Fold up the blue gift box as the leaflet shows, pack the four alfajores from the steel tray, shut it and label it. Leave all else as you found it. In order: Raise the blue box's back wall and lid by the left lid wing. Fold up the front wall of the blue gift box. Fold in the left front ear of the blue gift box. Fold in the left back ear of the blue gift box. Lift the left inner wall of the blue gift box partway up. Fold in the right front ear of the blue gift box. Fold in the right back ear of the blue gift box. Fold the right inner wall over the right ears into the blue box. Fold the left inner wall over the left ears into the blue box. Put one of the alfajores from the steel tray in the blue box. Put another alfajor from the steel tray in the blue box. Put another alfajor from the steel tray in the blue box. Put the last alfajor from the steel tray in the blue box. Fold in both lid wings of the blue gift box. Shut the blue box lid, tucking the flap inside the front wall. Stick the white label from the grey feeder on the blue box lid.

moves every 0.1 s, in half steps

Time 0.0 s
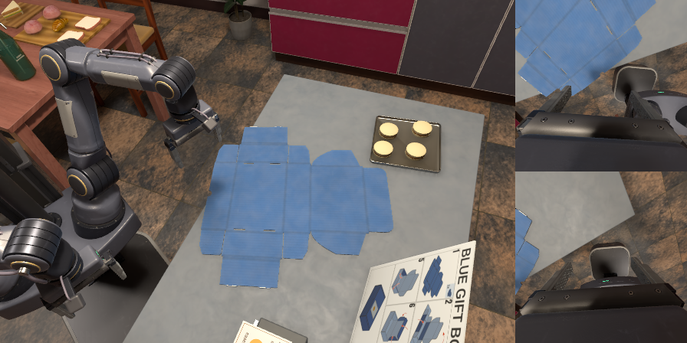C552 R399685317500600500424500435110e321630316 L448674402500600500424500435110e377622434

R498498500 L498498500
R498496500 L498494500
R496488500e500488500 L496486500e500488500
R496476500e500474500 L496476500e500476500
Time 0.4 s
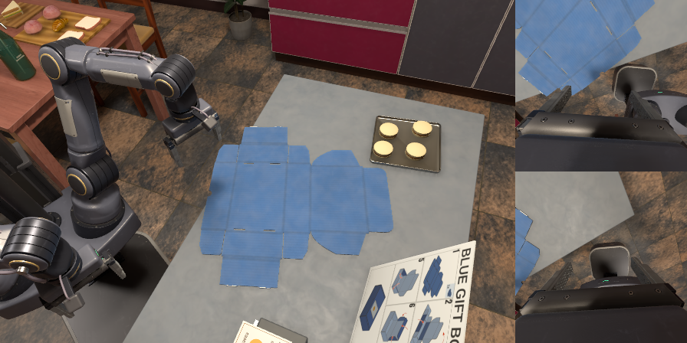C552 R399683317500600500424500435110e321629316 L448672401500600500424500435110e377621434

R496464500e500464500 L496466502e500464500
R498456502e500460500 L498456502e500460500
R498446502e502458500 L498446500e502458500
R496450500e502460500 L496448500e502458500
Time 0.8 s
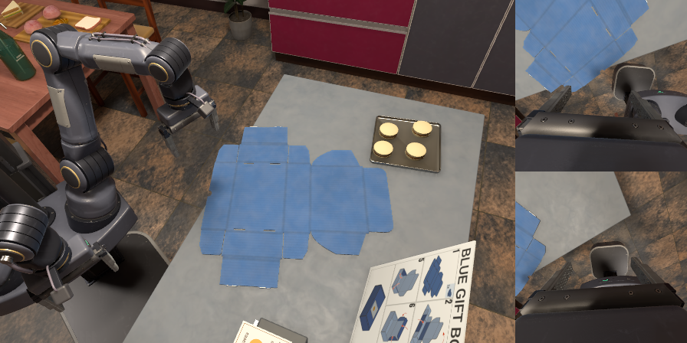C552 R399673317500600500424500435110e321621316 L449662402500600500424500435110e377612434

R498456500e500460500 L496456500e500460498
R498458500e500460500 L498458500e500460498
R498458500e500460500 L498458500e500460500
R496458500e500460500 L496458500e500460500
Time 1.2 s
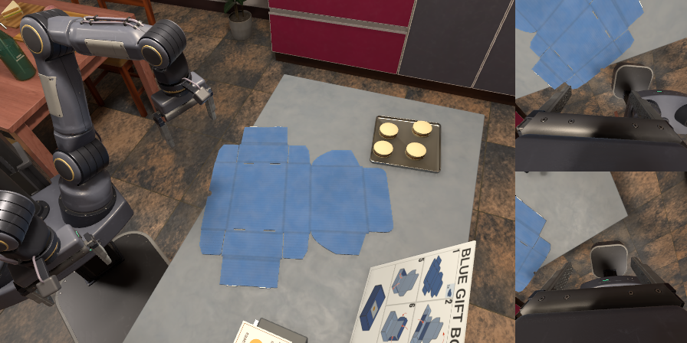C552 R399665317500600500424500435110e321612316 L449654401500600500424500435110e377603433

R496460500e500460500 L496460500e500460500
R496460500e500460500 L496460502e500460500
R498458500e500460500 L498456502e500460500
R498458500e500460500 L498456500e502460500
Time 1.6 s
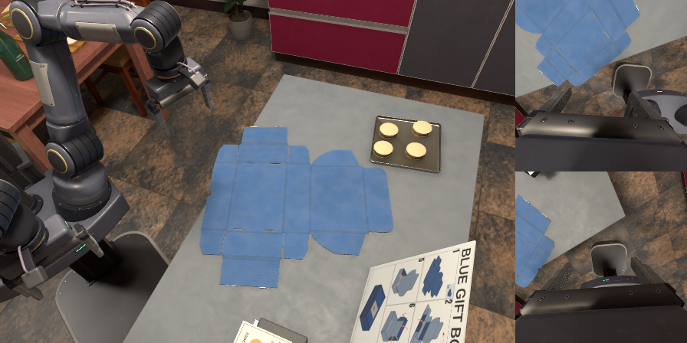C552 R399655317500600500424500435110e321603316 L449644402500600500424500435110e377595434

R496460502e500460500 L496458500e502460500
R496460502e500460500 L496460500e500460500
R498458500e500460500 L496458500e500458500
R498456500e500458500 L498456500e500458500
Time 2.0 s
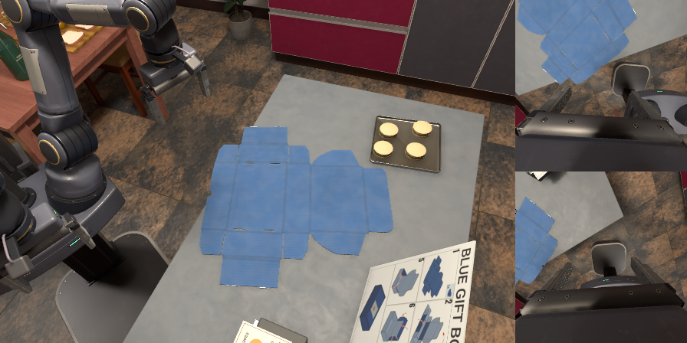C552 R399646317500600500424500435110e321594317 L448635402500600500424500435110e377586434

R496460500e500460500 L498458500e500460500
R496460500e500460498 L496460500e500460500
R496468500e500462498 L496468500e498460500
R498478500e500468498 L496478500e498466500
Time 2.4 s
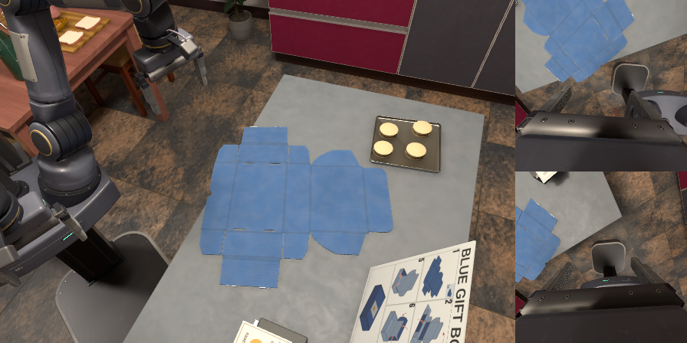C552 R399639317500600500424500435110e321585316 L449628402500600500424500435110e377577434

hold
hold
hold
hold
hold
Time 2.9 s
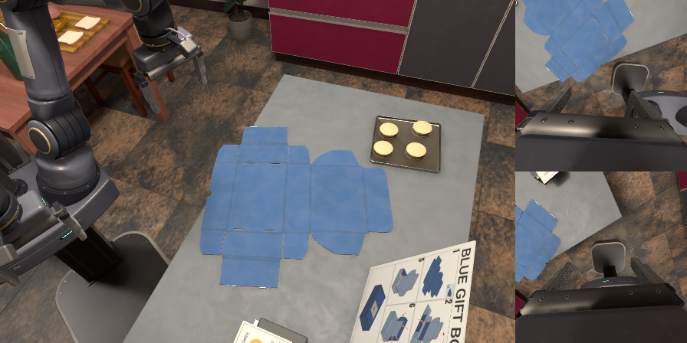C552 R399638317500600500424500435110e321583316 L448627401500600500424500435110e377575434

B500502501
B500507503
B501515506
L500498504 B501524509
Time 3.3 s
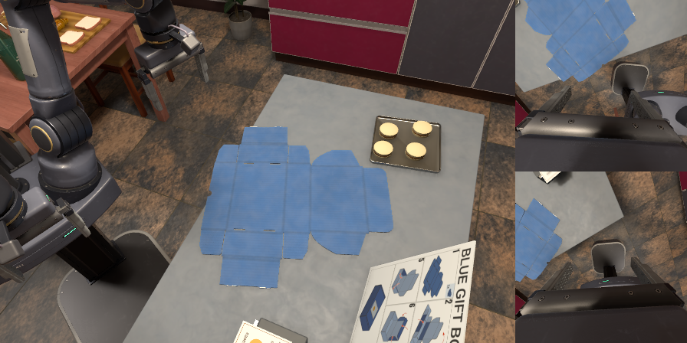C552 R402638319500600500425500434110e324583318 L450627404500600500425500434110e379575436

B501533513
B501540516
B501547518
B501553520
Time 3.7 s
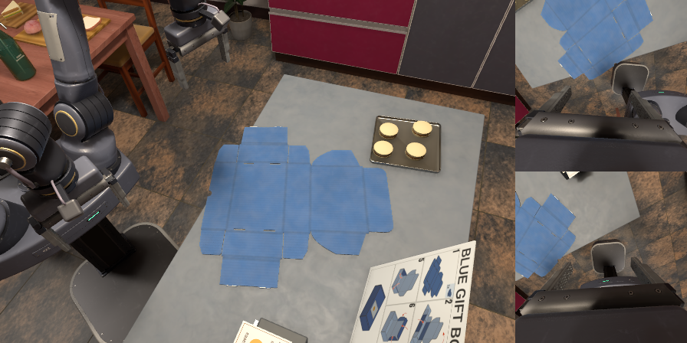C552 R419638334500600500428500430110e340583330 L463627422500600500428500430110e390575450

B501558523
B501562525
B501567527
B501568527
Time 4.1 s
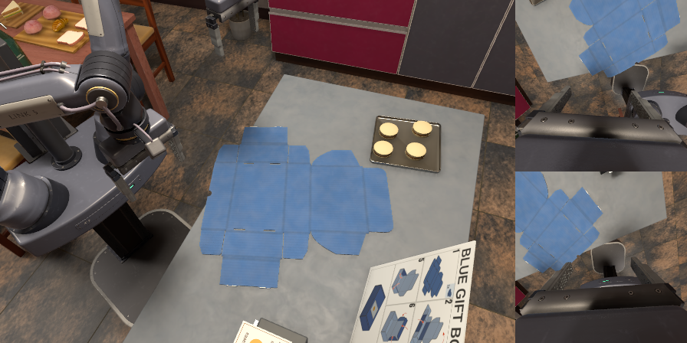C552 R440638356500600500433500426110e365583349 L478627446500600500433500426110e406575473

B501570527
B501571527
B501568527
B501567527
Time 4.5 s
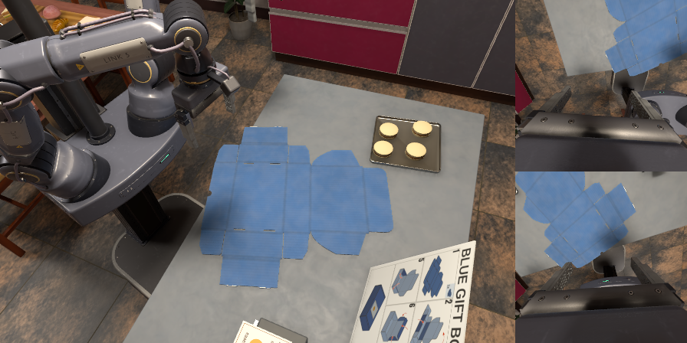C552 R468638391500600500440500420110e391583374 L498627484500600500440500420110e421575501

B501563525
B501559523
R494498498 B501554521
B501548519
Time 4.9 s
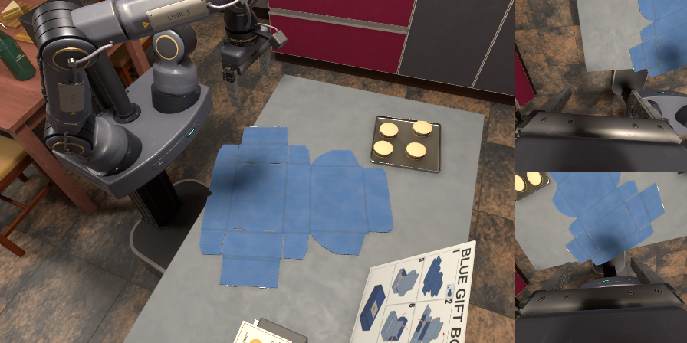C552 R487638419500600500446500416110e412583396 L510627514500600500446500416110e433575525

B501541516
B501533513
B500525510
B500516507
